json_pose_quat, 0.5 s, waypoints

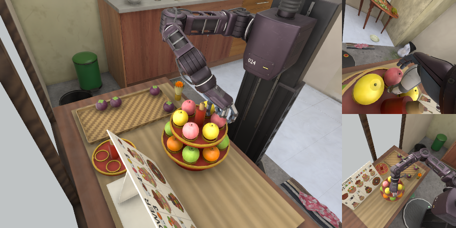R 432 66 200, -3 8 -100, -42 91 8, 59, tips 13 4 105, 20 75 105, 5 75 105, -9 34 55, -18 33 47. Base. Camera 903 325 659, -51 -53 -67, -75 66 6
{"arm": {"position": [0.432, 0.066, 0.200], "rotation": [0.006, 0.214, -0.976, -0.041], "gripper": 0.059, "thumb": [0.013, 0.004, 0.105], "index": [0.020, 0.075, 0.105], "middle": [0.005, 0.075, 0.105], "ring": [-0.009, 0.034, 0.055], "little": [-0.018, 0.033, 0.047]}, "base": [0.000, 0.000, 0.000]}

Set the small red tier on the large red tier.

{"arm": {"position": [0.462, 0.039, 0.290], "rotation": [0.002, 0.076, -0.996, -0.036], "ring": [-0.009, 0.033, 0.054]}}
